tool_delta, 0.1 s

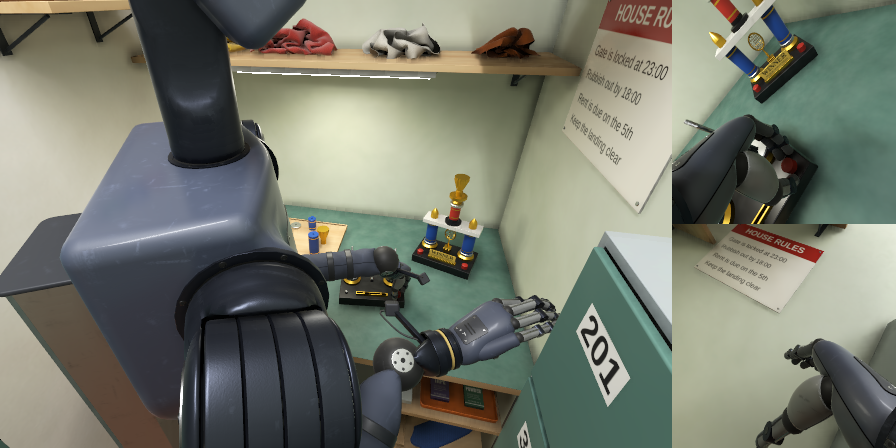R 294 464 379, 81 54 22, 52 -84 14, 96, tips 15 -12 123, 21 106 124, 4 106 125, -13 107 122, -28 104 102. L 180 754 760, -2 100 2, -53 1 -85, 26, tips 15 -26 124, 24 -67 125, 6 -67 125, -10 -40 66, -21 -39 60. Base. Camera 1602, -1 55 83, 100 1 0

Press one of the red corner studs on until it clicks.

R500500500t500500500i500500500m500500500r500500500l500500500 L499499487499503500501t500500500i500500500m500500500r500500500l500500500 B500500500
